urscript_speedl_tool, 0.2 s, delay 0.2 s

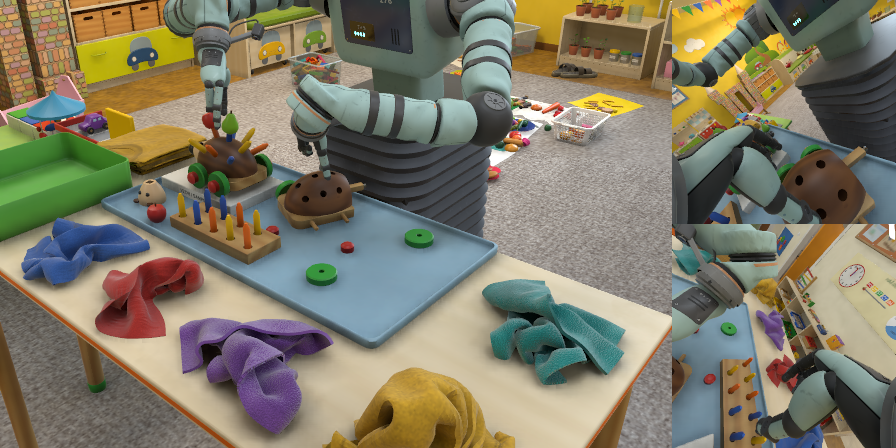R -207 392 1128, 0 100 1, -2 1 -100, 36, tips 13 6 104, 13 72 105, 5 37 62. L -43 490 1150, 14 97 21, 45 12 -89, 59, tips 13 9 103, 12 -88 104, 5 -37 63. Base. Camera 609, 0 47 88, 100 1 0

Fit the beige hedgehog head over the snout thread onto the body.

speedl(in_tool([0.000, 0.000, 0.000, 0.00, 0.00, 0.00]), a=5) # right
rq_move(142) # right
set_thumb([0.000, 0.000, 0.000]) # right
set_index([0.000, 0.000, 0.000]) # right
set_middle([0.000, 0.000, 0.000]) # right
speedl(in_tool([0.000, 0.002, 0.004, 0.00, 0.00, 0.00]), a=5) # left
rq_move(69) # left
set_thumb([0.000, 0.000, 0.000]) # left
set_index([0.000, 0.000, 0.000]) # left
set_middle([0.000, 0.000, 0.000]) # left
set_base([0.000, 0.000, 0.00])
